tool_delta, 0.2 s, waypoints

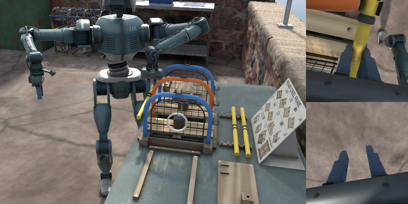R -595 706 1547, 0 100 -2, 16 -2 -99, 34. L 5 675 1568, 0 100 0, -98 0 19, 19. Base. Camera 826, 1 43 90, 100 -2 0

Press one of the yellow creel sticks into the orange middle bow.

R500500500 L500500504500500500481 B500500500
